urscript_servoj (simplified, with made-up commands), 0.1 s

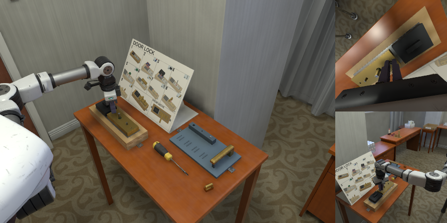R joints -64 98 94 92 83 86 -161, 763 174 90, 0 1 -100, 72 70 1, 8. Torso joints 628. Base. Camera 79 -504 865, 65 38 -65, 48 -88 -4
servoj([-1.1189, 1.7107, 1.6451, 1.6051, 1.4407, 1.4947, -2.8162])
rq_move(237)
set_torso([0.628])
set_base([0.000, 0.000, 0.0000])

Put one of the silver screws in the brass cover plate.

servoj([-1.1189, 1.7044, 1.6517, 1.6063, 1.4470, 1.4871, -2.8187])
rq_move(255)
set_base([0.000, 0.000, -0.0002])
